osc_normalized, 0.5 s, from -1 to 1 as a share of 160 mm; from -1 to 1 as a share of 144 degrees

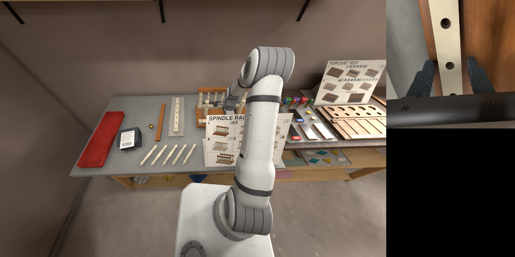R 602 -18 47, 0 -1 -100, 99 11 0, 45. Base. Camera -1 156 706, 62 5 -79, 8 -100 0

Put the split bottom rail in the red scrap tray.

[0.002, 0.001, 0.002, 0.000, 0.000, 0.000, 1.00, 0.000, 0.000, 0.000]
